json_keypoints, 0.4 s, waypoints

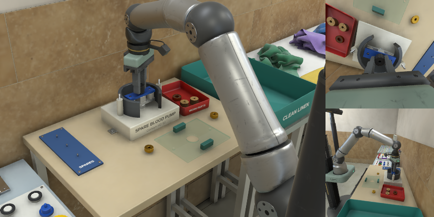R 635 -103 120, 0 0 -100, -41 91 0, 27. Camera -239 576 710, 64 -57 -52, -66 -75 1
{"arm": {"points": [634.8, -102.5, 239.5, 644.5, -124.3, 119.6, 625.4, -81.6, 119.4]}}

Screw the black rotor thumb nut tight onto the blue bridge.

{"arm": {"points": [634.7, -102.5, 239.5, 647.7, -131.1, 119.7, 622.2, -74.8, 119.4]}}
